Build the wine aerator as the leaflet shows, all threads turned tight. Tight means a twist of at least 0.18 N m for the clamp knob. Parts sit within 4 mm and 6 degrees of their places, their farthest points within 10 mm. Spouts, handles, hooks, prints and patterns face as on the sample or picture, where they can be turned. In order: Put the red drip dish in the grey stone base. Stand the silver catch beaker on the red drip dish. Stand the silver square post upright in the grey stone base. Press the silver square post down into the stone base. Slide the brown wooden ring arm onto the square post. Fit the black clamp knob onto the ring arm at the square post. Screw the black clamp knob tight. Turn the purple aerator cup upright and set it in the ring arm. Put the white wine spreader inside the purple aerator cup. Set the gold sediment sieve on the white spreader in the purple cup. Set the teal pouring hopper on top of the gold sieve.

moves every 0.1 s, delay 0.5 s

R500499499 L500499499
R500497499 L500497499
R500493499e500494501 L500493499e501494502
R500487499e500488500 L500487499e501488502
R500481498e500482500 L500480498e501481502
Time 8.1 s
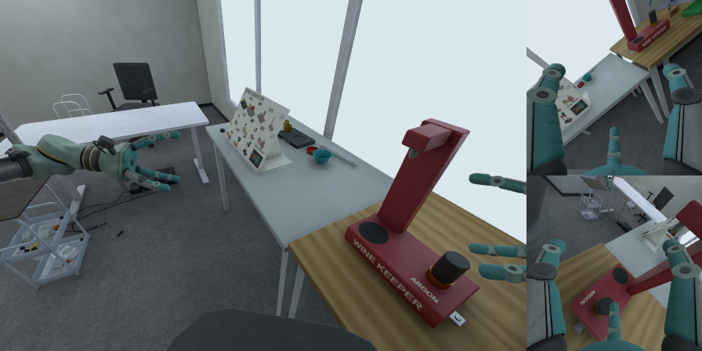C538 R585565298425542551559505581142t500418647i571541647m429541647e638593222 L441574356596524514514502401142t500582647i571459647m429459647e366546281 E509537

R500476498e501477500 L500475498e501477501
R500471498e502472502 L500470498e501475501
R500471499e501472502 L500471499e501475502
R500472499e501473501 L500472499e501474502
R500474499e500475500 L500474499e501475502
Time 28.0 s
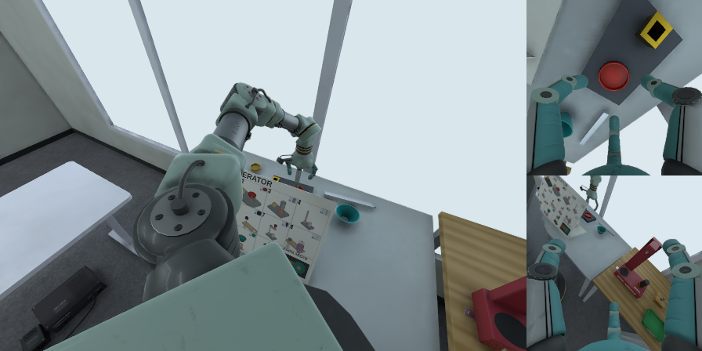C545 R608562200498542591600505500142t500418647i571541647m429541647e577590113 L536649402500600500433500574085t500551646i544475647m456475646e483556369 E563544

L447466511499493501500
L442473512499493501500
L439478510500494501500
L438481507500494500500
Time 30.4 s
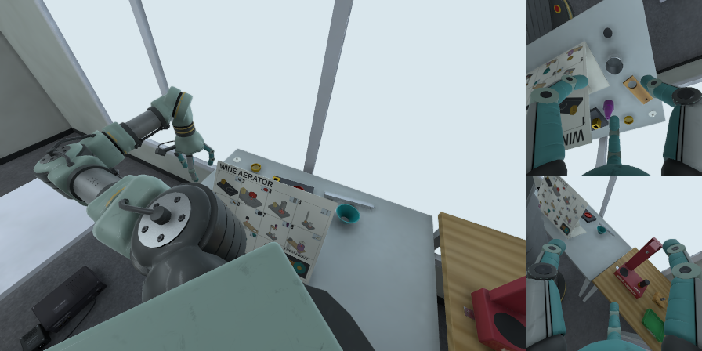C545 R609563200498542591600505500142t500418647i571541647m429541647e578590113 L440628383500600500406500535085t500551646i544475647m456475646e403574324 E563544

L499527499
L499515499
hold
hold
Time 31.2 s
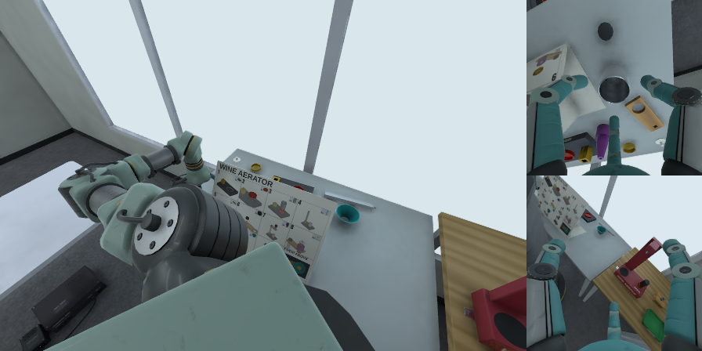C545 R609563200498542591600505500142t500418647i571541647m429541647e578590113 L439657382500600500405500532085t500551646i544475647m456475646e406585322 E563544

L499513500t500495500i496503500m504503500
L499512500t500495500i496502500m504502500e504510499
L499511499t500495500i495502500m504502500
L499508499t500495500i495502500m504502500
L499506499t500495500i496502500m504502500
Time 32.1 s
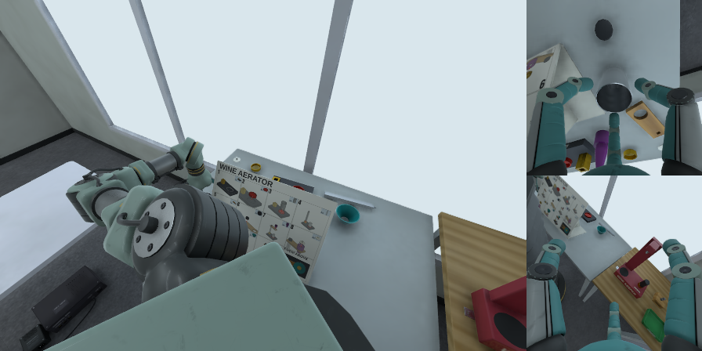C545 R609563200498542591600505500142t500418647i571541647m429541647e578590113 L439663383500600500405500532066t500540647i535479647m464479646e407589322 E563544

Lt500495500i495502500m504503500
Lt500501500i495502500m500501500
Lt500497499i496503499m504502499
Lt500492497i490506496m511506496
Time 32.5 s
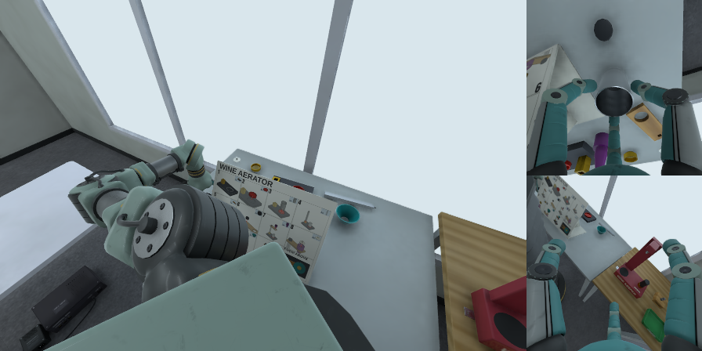C545 R609563200498542591600505500142t500418647i571541647m429541647e578590113 L439664383500600500405500532053t500533647i530483647m469482647e408590322 E563544

Lt500486496i485509494m518509494
Lt500486495i484509493m518510493
Lm517510494
L500497500
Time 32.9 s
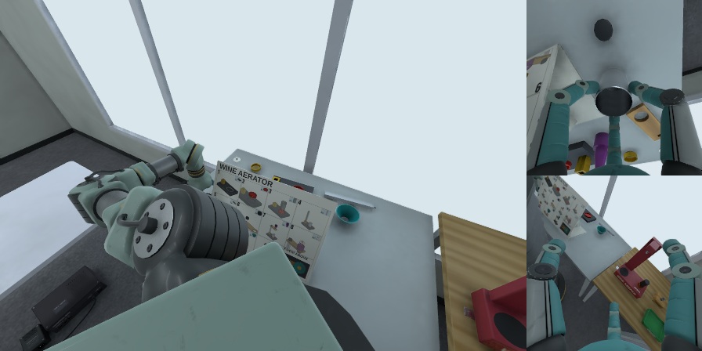C545 R609563200498542591600505500142t500418647i571541647m429541647e578590113 L439664383500600500405500532051t500533647i528484647m469483647e408590322 E563544

L500486500
L500472500
L499455499e491477502
L499443499e490471503
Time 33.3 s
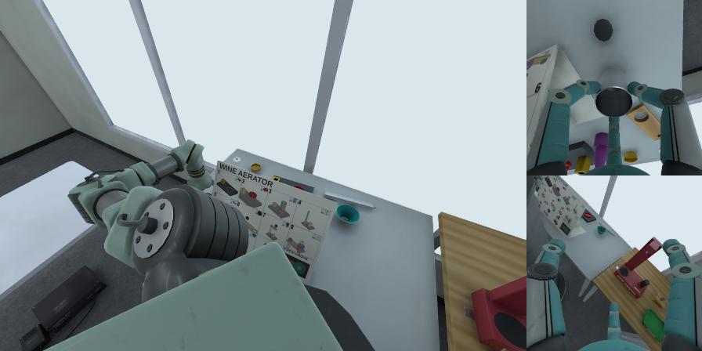C545 R609563200498542591600505500142t500418647i571541647m429541647e578590113 L439664382500600500405500532048t500531646i527485646m471483646e408590322 E563544

L499436499499501500500e490467503
L500433500
L502433503
L505434507500501500500
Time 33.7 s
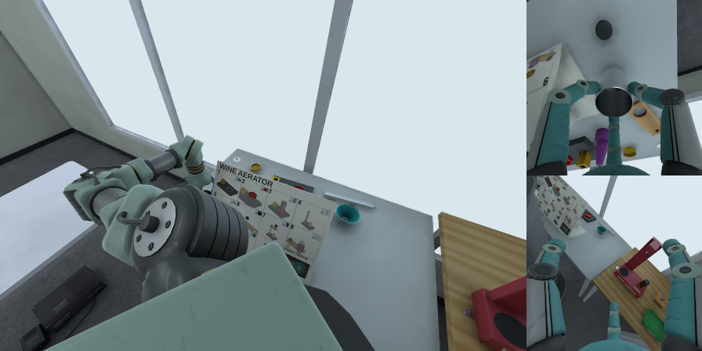C545 R609563200498542591600505500142t500418647i571541647m429541647e578590113 L439656383500600500405500532048t500531646i527485646m471483646e406585322 E563544

L511439516e507468521
L518445525e515472529
L526459537500501500500e526479539
L533474545500502500500
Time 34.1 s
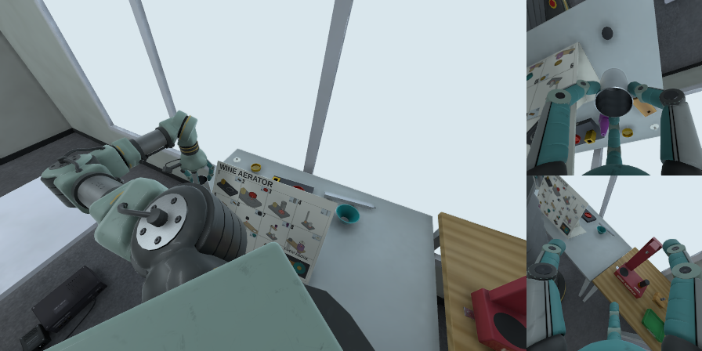C545 R609563200498542591600505500142t500418647i571541647m429541647e578590113 L439633383500600500406500533048t500531646i527485646m471483646e403573324 E563544

L536490551
L537502553500501500500
L538510552i484508494m516511494
L539514550501501500500
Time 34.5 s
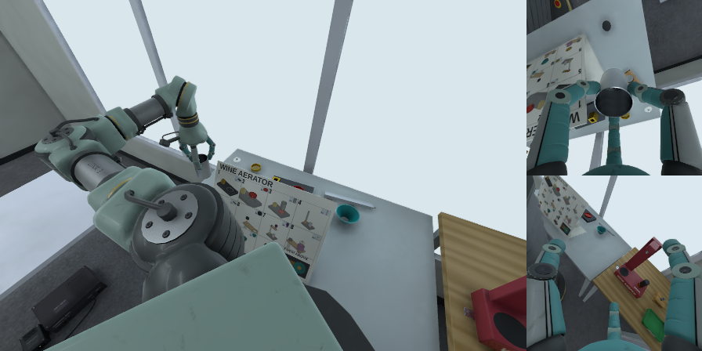C545 R609563200498542591600505499142t500418647i571541647m429541647e578590113 L445613391500600500406500534048t500531646i527485646m471483646e407562333 E563544

L542516545
L546517540501502500500
L551519531
L556520521
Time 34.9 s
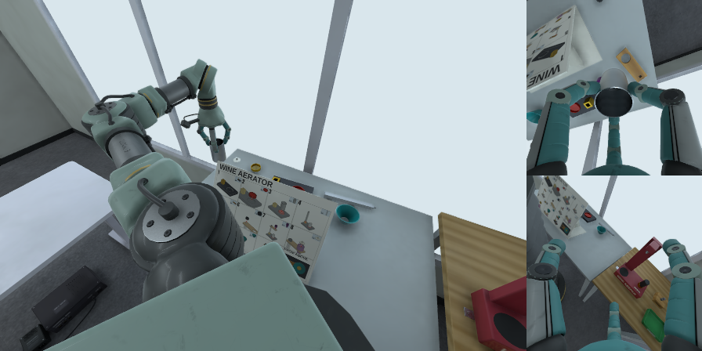C545 R608563200498542591600505499142t500418647i571541647m429541647e577590113 L459613410500600499407500536048t500531646i527485646m471483646e423558350 E563544

L559520507501501500500
L560519495501501500500
L559518483
L558516475501501500500
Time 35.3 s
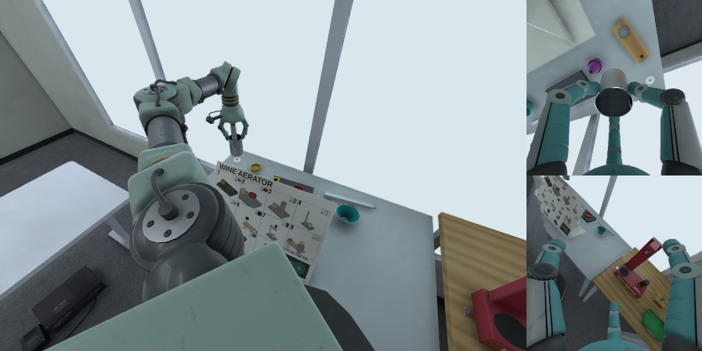C545 R608563200498542591600505499142t500418647i571541647m429541647e577591113 L475620425500600499407500537048t500531646i527484646m470483646e445555362 E563544

L556515469
L554515466501502500500e520501504
L554516464e522501502
L553517464500501499500e527501503
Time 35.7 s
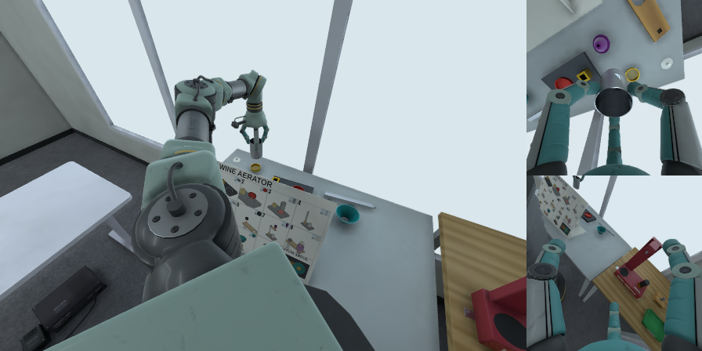C545 R608563200498542591600505499142t500418647i571541647m429541647e577591113 L496628426499600499408500538048t500531646i527484646m470483646e460555367 E563544

L551521465e530508502
L546527468e534512502
L535533475
L524536483500501500500
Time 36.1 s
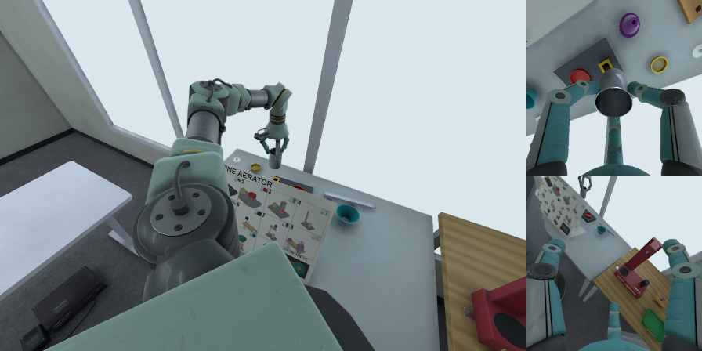C545 R608563200498542591600505500142t500418647i571541647m429541647e577590113 L517634415499600500408499540048t500531646i527484646m470483646e467556368 E563544

L512533491
L505526496
L500515498500500499500
hold
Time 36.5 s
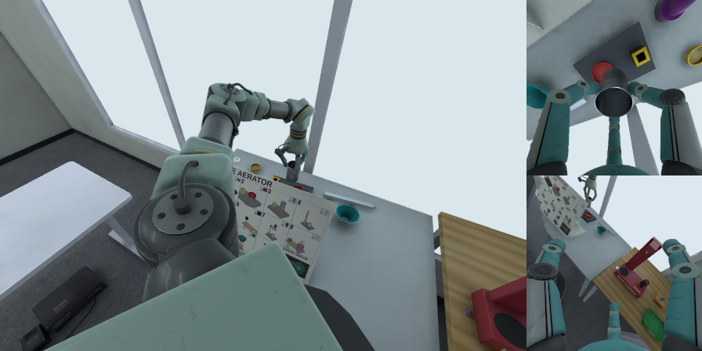C545 R608563200498542591600505499142t500418647i571541647m429541647e577590113 L534643403499600500408499540048t500531646i527484646m470483646e478559369 E563544

hold
hold
L499500500
L499503500
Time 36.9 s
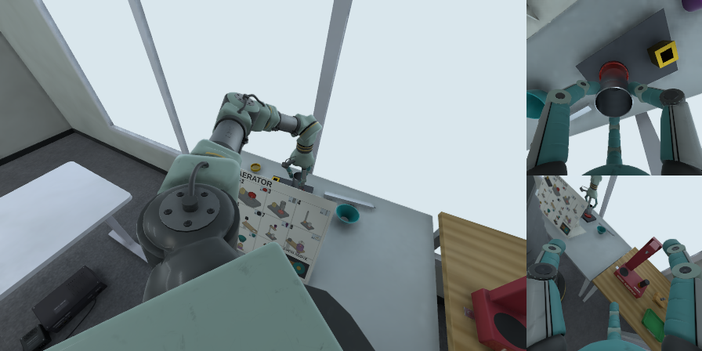C545 R608563200498542591600505499142t500418647i571541647m429541647e577590113 L537654401499600500409499541048t500531646i527484646m470483646e483564368 E563544

L499506500
L499508499
L499508499
L499508499
hold
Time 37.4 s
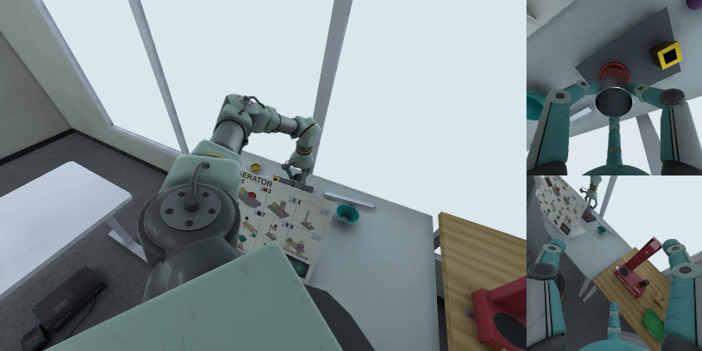C545 R608563200498542591600505500142t500418647i571541647m429541647e577590113 L537655401500600500409500541048t500531646i527484646m470483646e483565368 E563544

hold
L499499499
hold
hold
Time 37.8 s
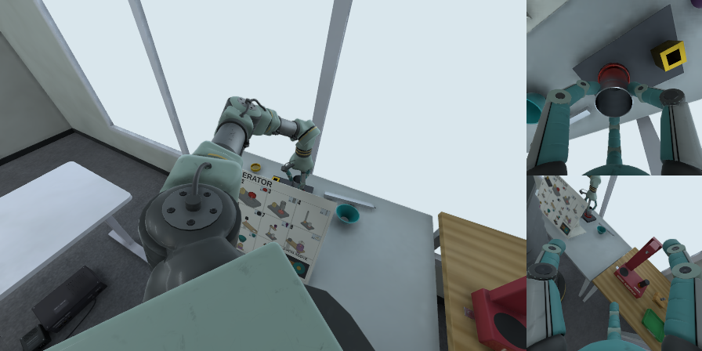C545 R608563200498542591600505500142t500418647i571541647m429541647e577590113 L537658401500600500409500541048t500531646i527484646m470483646e484567368 E563544

hold
L499499499t500491498i488507496m513508496
Lt500497499i496502499m505503499
Lt500501500i501500500m499500500
L499498499t500502500i502499500m498499500
L499497499t500503500i502498500m497498500
L499495500t500504500i503498500m497498500
L499488500t500509500i508495500m493496500
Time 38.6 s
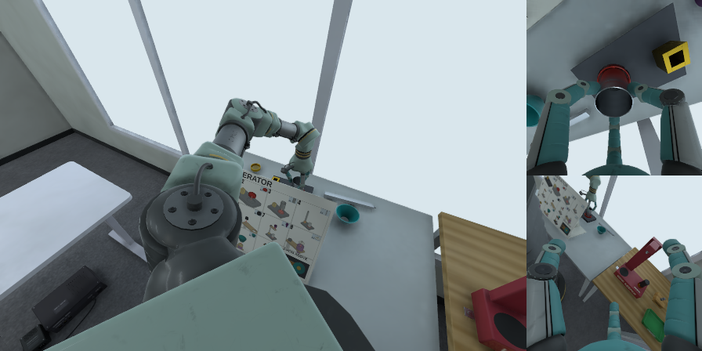C545 R608563200498542591600505500142t500418647i571541647m429541647e577590113 L537659401500600500409500541049t500531646i527484646m470483646e484567368 E563544

L500480499t500508500i508496500m495497500
L500468499t500506500
L499460499
L499458499
L499462499
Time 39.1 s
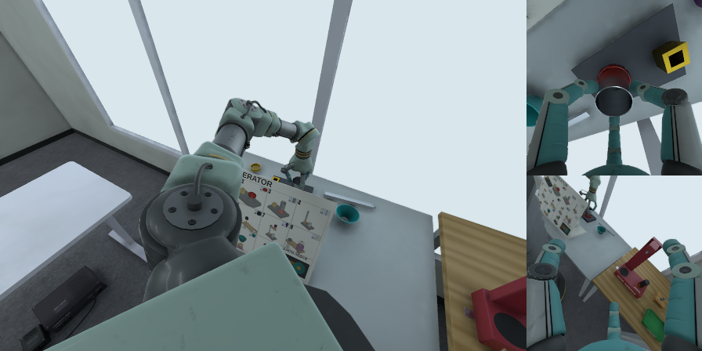C545 R608563200498542591600505500142t500418647i571541647m429541647e577590113 L537659401500600500409500541057t500536646i531482647m466481647e483566368 E563544

L499470499
L499477500
L499487499
L500493499
